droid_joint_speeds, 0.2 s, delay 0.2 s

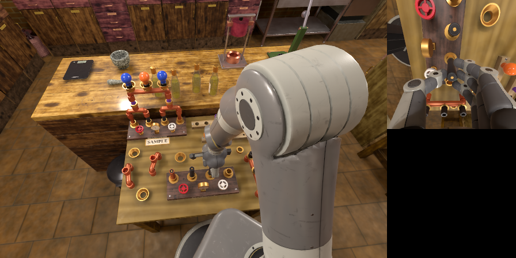R joints -59 27 -11 132 4 23 -4, 324 295 149, 4 0 -100, 79 62 3, 19, tips 0 -21 177, 30 13 178, 0 21 180, -30 13 178. Torso joints 844. Base. Head 32 55. Camera 0 195 922, 48 30 -82, 53 -85 0

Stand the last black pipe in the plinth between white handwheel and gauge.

[0.00, -0.01, 0.00, -0.01, -0.01, 0.01, 0.00, 0.83, 0.000, -0.019, 0.001, 0.000, 0.015, 0.000, 0.000, 0.015, 0.002, 0.000, 0.015, 0.000, 0.000, 0.000, 0.000, 0.00, 0.00, 0.00]
